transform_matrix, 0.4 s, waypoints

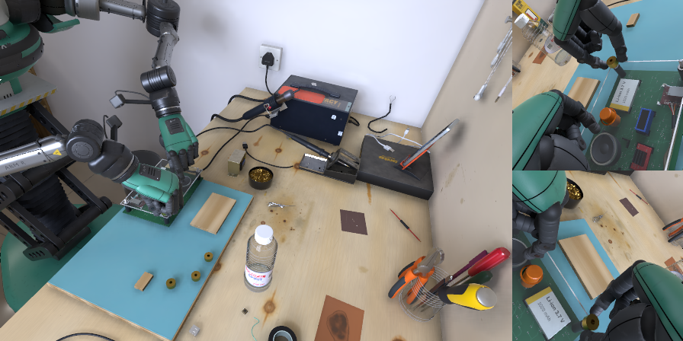R 599 -60 63, 0 -1 -100, 84 54 0, 8, tips 15 29 125, 16 60 126, 6 44 74, -10 41 65, -22 39 59. L 540 60 62, 1 -1 -100, -82 57 -1, 32, tips 15 -14 124, 15 -79 126, 6 -43 74, -10 -40 66, -22 -39 60. Base. Camera 926 -399 558, -27 72 -64, 91 41 7
right matrix: -0.544 0.839 0.004 0.599 0.839 0.544 -0.006 -0.060 -0.007 0.000 -1.000 0.063; gripper: 0.008; thumb: 0.015 0.029 0.125; index: 0.016 0.060 0.126; middle: 0.006 0.044 0.074; ring: -0.010 0.041 0.065; little: -0.022 0.039 0.059
left matrix: -0.570 -0.822 0.009 0.540 -0.822 0.570 -0.005 0.060 -0.001 -0.011 -1.000 0.062; gripper: 0.032; thumb: 0.015 -0.014 0.124; index: 0.015 -0.079 0.126; middle: 0.006 -0.043 0.074; ring: -0.010 -0.040 0.066; little: -0.022 -0.039 0.060
base: 0.000 0.000 0.000

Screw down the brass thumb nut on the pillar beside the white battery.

right matrix: -0.544 0.839 0.003 0.600 0.839 0.544 -0.006 -0.060 -0.006 -0.001 -1.000 0.063; gripper: 0.004; thumb: 0.001 0.033 0.125; index: 0.029 0.057 0.126; little: -0.021 0.039 0.059
left matrix: -0.569 -0.822 0.007 0.540 -0.822 0.569 -0.003 0.062 -0.002 -0.007 -1.000 0.055; thumb: 0.015 -0.015 0.124; little: -0.021 -0.039 0.060
